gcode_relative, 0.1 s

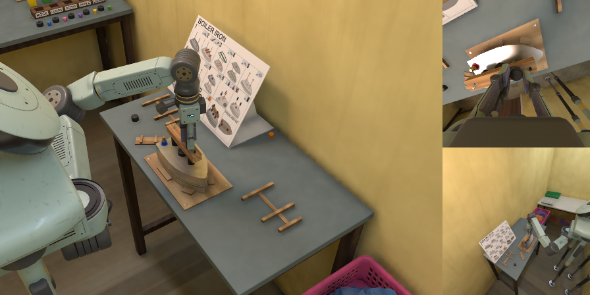R 601 152 160, 0 1 -100, -36 -93 -1, 24. Base. Camera 122 -726 1023, 41 62 -67, 83 -55 0

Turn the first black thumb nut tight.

G91 G1 X0.0 Y0.0 Z0.0 A0.0 B0.0 C0.0 S39.5
